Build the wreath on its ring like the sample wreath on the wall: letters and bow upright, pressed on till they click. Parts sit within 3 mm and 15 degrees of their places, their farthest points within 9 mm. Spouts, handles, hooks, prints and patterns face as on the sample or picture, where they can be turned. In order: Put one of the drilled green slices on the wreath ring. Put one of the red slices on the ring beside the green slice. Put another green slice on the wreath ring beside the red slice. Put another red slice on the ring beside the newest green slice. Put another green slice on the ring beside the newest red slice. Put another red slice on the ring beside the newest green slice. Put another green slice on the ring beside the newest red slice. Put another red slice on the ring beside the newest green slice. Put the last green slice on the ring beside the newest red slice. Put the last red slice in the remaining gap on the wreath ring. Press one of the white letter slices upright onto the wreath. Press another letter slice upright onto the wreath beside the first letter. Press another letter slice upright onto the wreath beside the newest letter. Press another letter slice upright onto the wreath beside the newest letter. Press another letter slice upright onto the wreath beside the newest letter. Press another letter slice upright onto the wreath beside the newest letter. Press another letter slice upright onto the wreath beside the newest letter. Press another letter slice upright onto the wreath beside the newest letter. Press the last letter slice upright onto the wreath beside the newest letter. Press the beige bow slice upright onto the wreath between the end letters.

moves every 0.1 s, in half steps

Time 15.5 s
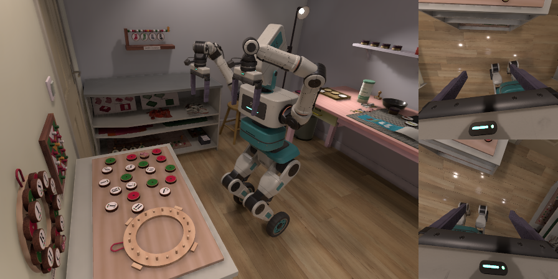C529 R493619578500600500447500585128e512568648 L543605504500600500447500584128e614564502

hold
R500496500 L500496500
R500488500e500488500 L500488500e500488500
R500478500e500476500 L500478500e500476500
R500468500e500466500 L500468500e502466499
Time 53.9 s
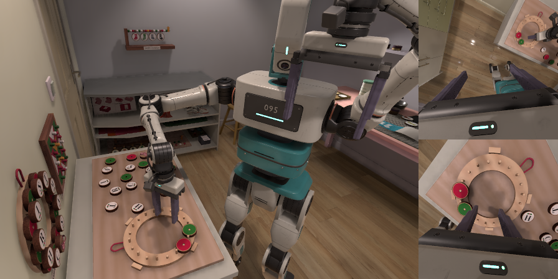C529 R466667405500600500412500547061e446592477 L559554362500600500419500558128e625514386

R437500580500492500500e484486586
R436500579500492500500e489486588
R435500579502494499500e494484581
R436500579502494499500
R436500579500494500500
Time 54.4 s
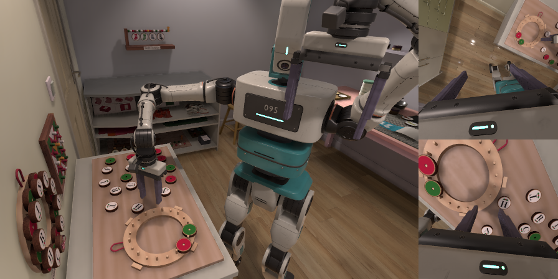C529 R449667427500600500409500541061e444588501 L559555362500600500419500558128e625514386

R437502580501494502500
R435500581503494501500
R435500579502494499500
R435500579500494500500
R435500581501494502500
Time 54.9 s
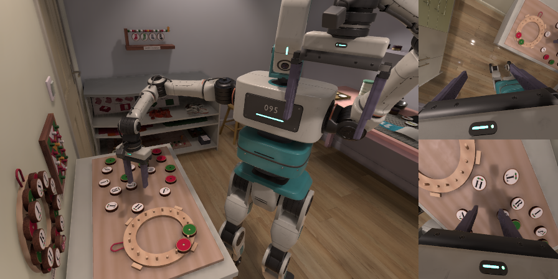C529 R431667449500600500406500535061e448586521 L559555362500600500419500558128e625514386

R437502580501494502500
R437506576500494500500
R443514569500494500500
R452520559500494500500
R463524545503494501500
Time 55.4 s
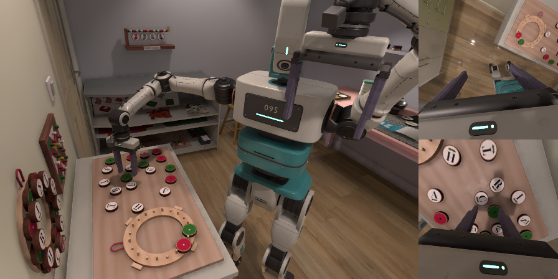C529 R415670468500600499404501530061e452584531 L559554362500600500419500558128e625514386

R474528531
R486526517501498502500
R493522510
hold
hold
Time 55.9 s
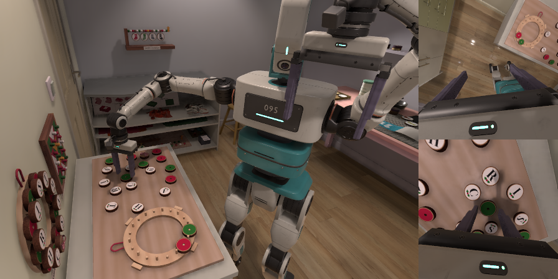C529 R411676473500600500404500528061e452585532 L559554362500600500419500558128e625514386

hold
R500500500
R500504500
R500518500
R500532500
R500528500
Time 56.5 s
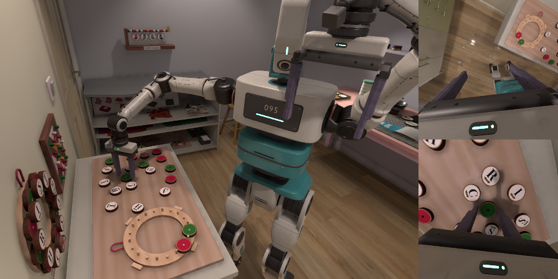C529 R412679473500600500404500528061e452585531 L559554362500600500419500558128e625514386

R500516500
hold
R500502500
R500500500500500500471
hold
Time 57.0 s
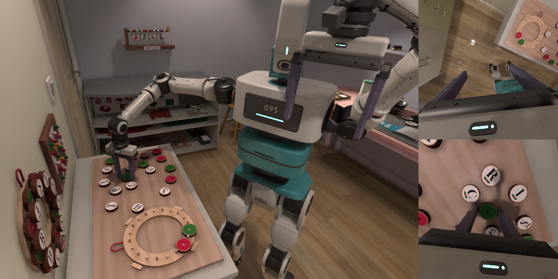C529 R411682473500600500404500528060e452586530 L559554362500600500419500558128e625514386

hold
R500500500
R500500500500500500490
R500500500500500500490
R500498500500500500490
R500482500
R501462497
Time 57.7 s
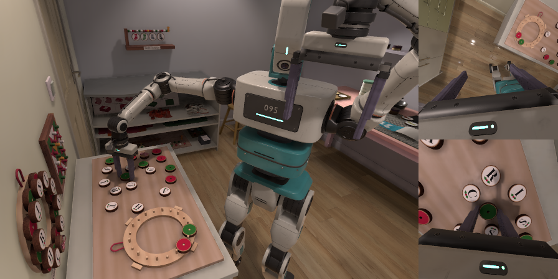C529 R412679473500600500404499528052e452586531 L559555362500600500419500558128e625514386

R509448485500506500500
R518442468499512498500
R532456449499518498500
R542474431500520500500e481498467
R549488417500520500500
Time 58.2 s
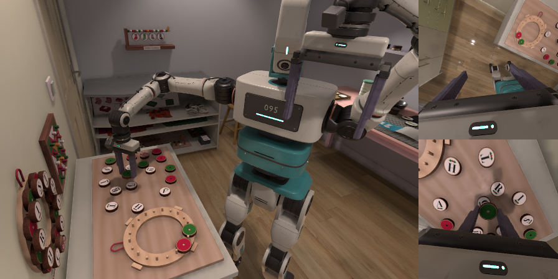C529 R419668460499600500409499541053e451584528 L559554362500600500419500558128e625514386

R551492412499520498500
R555498412499520498500
R555500412500520500500
R552500411500520500500
R552500411499522498500
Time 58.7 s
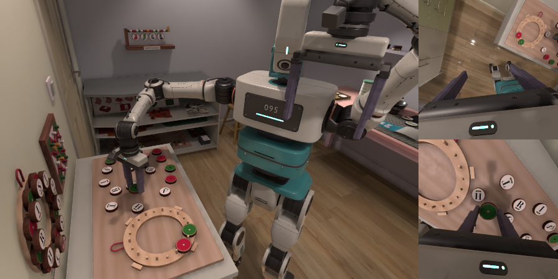C529 R434667436500600500418500558053e445587511 L559554362500600500419500558128e625514386

R552502411497522499500
R554502410498520501500
R554500410500520500500e499506413
R552498411500522500500e503500409
R552498411498522501500
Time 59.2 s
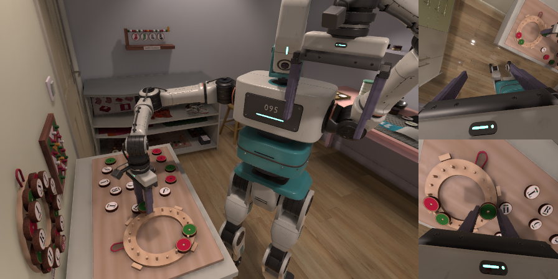C529 R449667411500600500432500573053e444590488 L559555362500600500419500558128e625514386

R553500413498520501500
R553500413497520499500
R554500410499520498500
R552502411500520500500
R551504414498520501500
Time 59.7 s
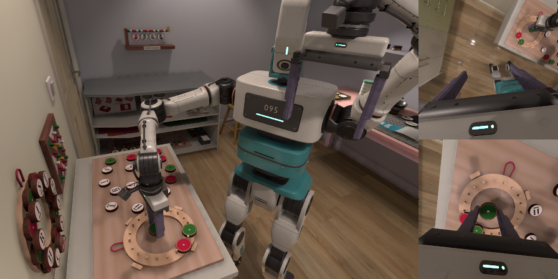C529 R463668387501600501447500585053e451593463 L559555362500600500419500558128e625514386

R547506422498520501500
R541508434498520501500e541500434
R530512449498518501500
R520514465498514501500
R512518482
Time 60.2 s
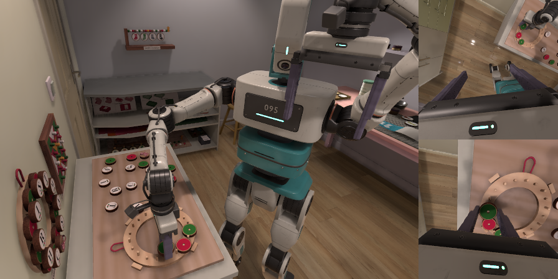C529 R472671373500600500461500592053e461594447 L559555362500600500419500558128e625514386

R507518490498504501500
R503514497
R499510498500500500500
hold
hold
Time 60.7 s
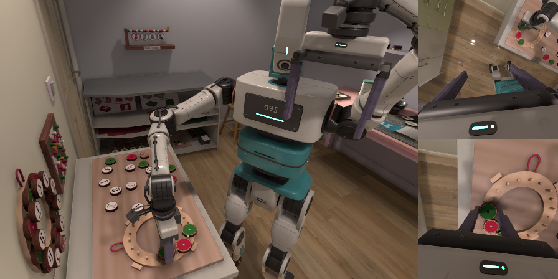C529 R472674372500600500462500593053e463596446 L559555362500600500419500558128e625514386

hold
R500510500
R499520498
R500518500
R500512500
R498510501
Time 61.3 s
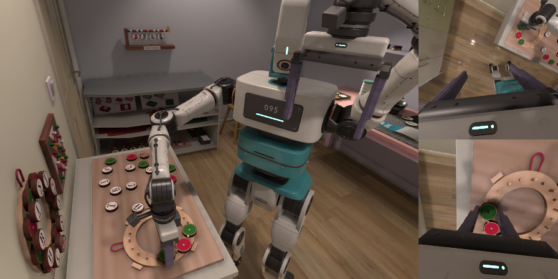C529 R472677372500600500462500593053e464598446 L559554362500600500419500558128e625514386

R498512501
R499516503
R499518503
R499518503
R497518503
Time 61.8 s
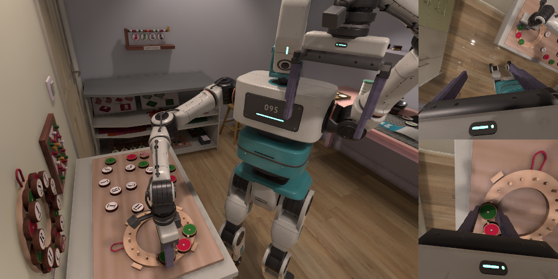C529 R472679372500600499462501593053e464599446 L559554362500600500419500558128e625514386

hold
R500518504
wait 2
R499510503
R500504500502500499510
R500502500502500499508
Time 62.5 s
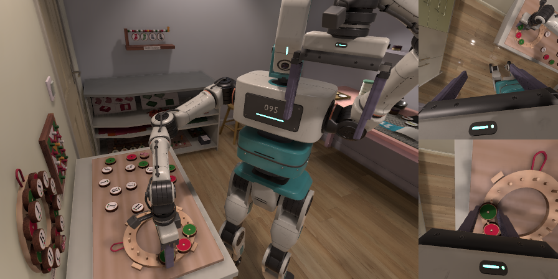C529 R472679372500600500462500592052e464599446 L559555362500600500419500558128e625514386

hold
hold
R500498500
R500482500
R501464502
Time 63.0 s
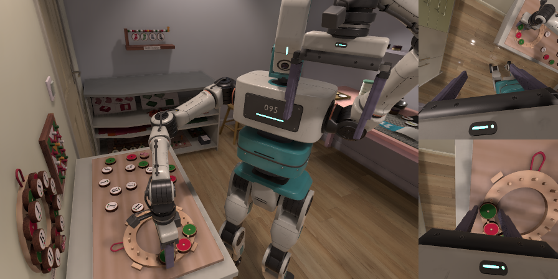C529 R472677372500600500462500592060e464598446 L559554362500600500419500558128e625514386

R499454518
R496454539e465472535
R492466565
R492480585
R491492598
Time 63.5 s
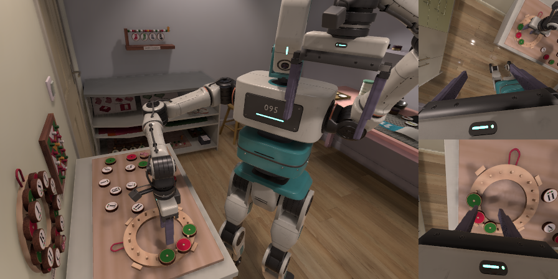C529 R471667388500600499462501592060e454593458 L559554362500600500419500558128e625514386

R491498607
R490500610
R490500610
R490502610e478486599
R490502610
